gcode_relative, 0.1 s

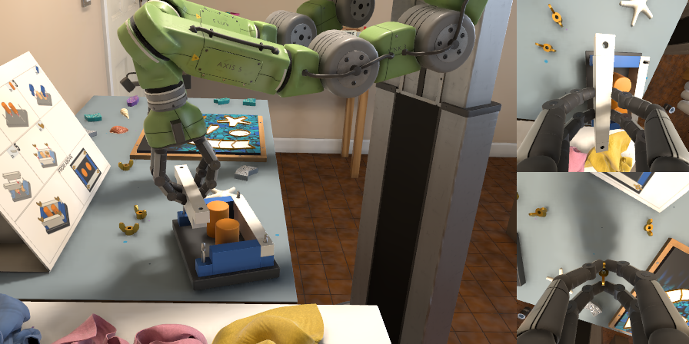R 470 -193 104, 0 0 -100, -6 -100 0, 0, tips 19 -4 146, 18 9 146, -18 5 145, -18 -4 145. L 545 81 117, -20 5 -98, -95 24 21, 16, tips 18 15 145, 18 -17 146, -18 -17 146, -18 15 145. Base. Camera 874 805 500, -49 -77 -40, -85 52 3

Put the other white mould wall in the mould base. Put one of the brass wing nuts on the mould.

T1 G91 G1 X0.0 Y0.4 Z0.1
T1 M100 (index) 1.0 0.0 0.0
T2 G91 G1 X1.0 Y4.3 Z-5.5 A0.0 B-0.3 C0.0 S1.1
